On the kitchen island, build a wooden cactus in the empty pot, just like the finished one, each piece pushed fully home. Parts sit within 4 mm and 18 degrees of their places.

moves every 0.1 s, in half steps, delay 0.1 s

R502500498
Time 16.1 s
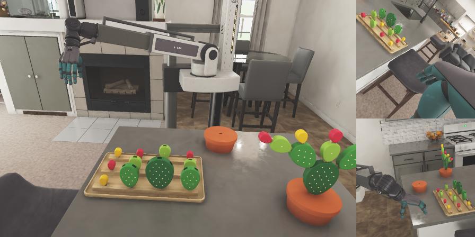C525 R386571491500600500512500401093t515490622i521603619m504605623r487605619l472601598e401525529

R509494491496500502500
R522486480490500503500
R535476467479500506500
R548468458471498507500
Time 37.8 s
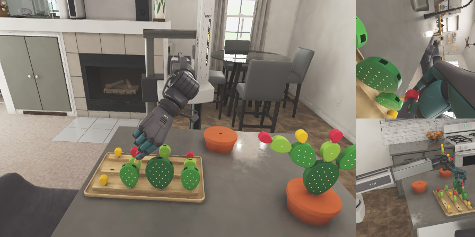C525 R472591379437578503495500400000t515532622i516560622m507532570r492529564l484531556e501553431

R494506503494500497500
R494506503494500497500
R494508501
R496508500
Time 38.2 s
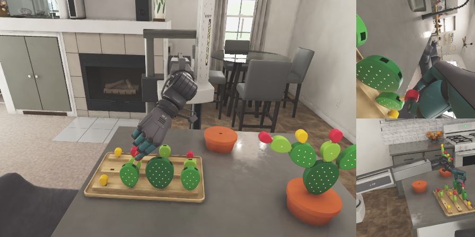C525 R471593380438579500495496400000t515532622i516560622m507532570r492529564l484531556e499555433

R496508500
R496506500
R496506500
hold
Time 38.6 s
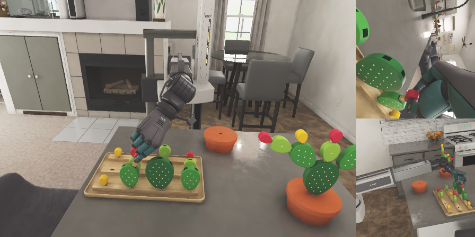C525 R470594380438578500495496400000t515532622i516560622m507532570r492529564l484531556e499556433

R494502499498500496500
R490502499499500492500
R488500499501500492500
R488500499501500492500
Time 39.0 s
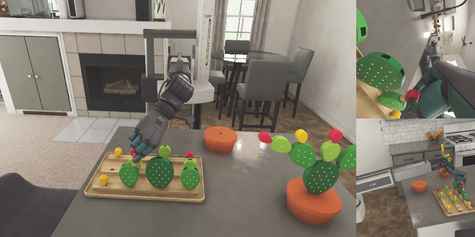C525 R469594380441581499495495400000t514532622i516560622m507532570r492529564l484531556e496555433

hold
hold
hold
R498504500498502502500t504522491i504478493m500500502r500500499l500500502
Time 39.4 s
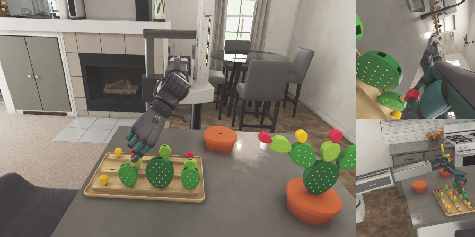C525 R468594380443582500495496400000t514532622i516560622m507532570r492529564l484531556e495554433

R496504500498504504500t505532484i506468486
R494508499i505467485m500500501
R494512497500500498500t506532483m500500499l501500501
R492512499500500496500i505468485
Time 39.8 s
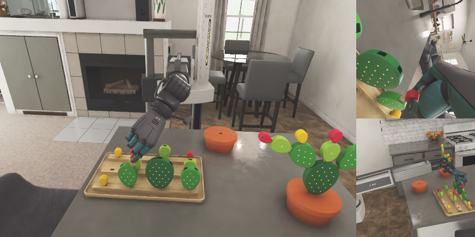C525 R468594380442582499493494400000t513533622i517559622m507532571r492529564l483531557e495556433

R488516499500500496500
R488520499500500496500
R488524499500500496500
R488528499
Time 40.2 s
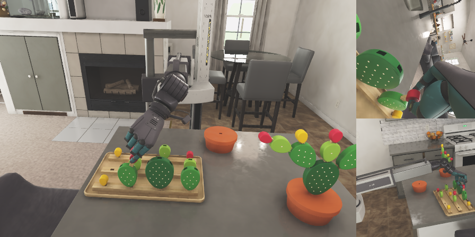C525 R467597380444583499493494400000t512534621i517560622m507532570r492529564l483531557e493557434

R492520499500500496500
Rt509531484r499500498
hold
R496508498502500500500
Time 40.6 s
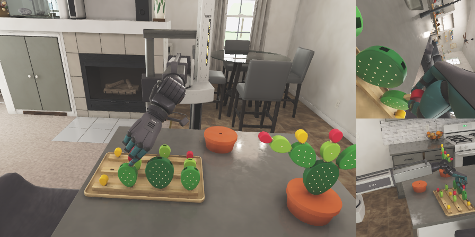C525 R466598380446584499493494400000t512534621i517560622m507532570r492529564l483531557e492558434

R496506498
R498506498
hold
hold
R498506500499500506500t510533483i506465483
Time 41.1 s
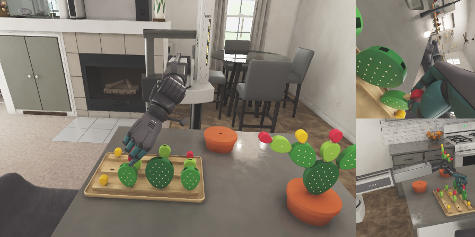C525 R466598380445584499493494400000t513534621i517560622m507532570r492529564l483531557e493557434

R500508500499498512500t510534482i507464482
R500510498t510535481
R498512498
R496512500
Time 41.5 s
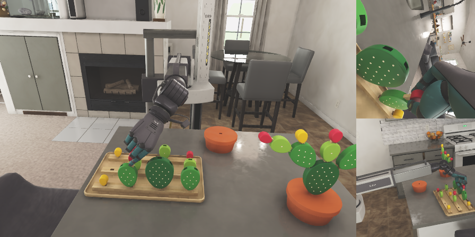C525 R467598380441581498494493400000t513534621i516560622m507532570r492529564l483531557e494559434

R496514500
R494516497
R494516497502500500500
R494518499
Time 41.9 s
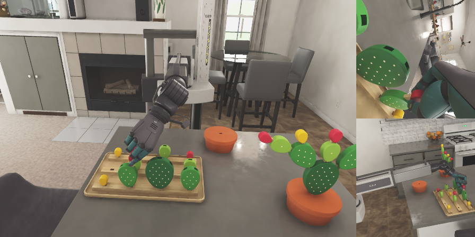C525 R467598380441581498494493400000t513534621i516560622m507532570r492529564l483531557e494559434

hold
R492520497t507535481
hold
R498506500t503534481i507468481
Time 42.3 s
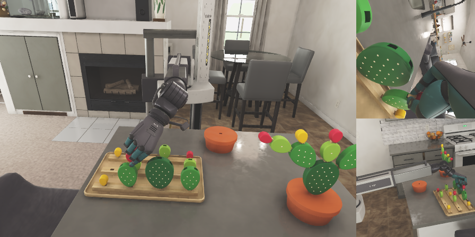C525 R466600380441581498494494400000t516538620i517554621m507532570r492529564l483531557e494561434

hold
Ri507467481
hold
R496500500
